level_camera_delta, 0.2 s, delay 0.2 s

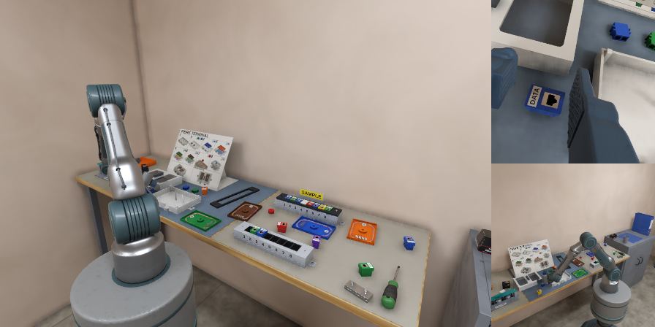R -473 535 1268, 48 64 61, 78 0 -62, 53. Base. Camera 597, 0 32 95, 100 0 0

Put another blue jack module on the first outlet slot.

R498523501500500501491
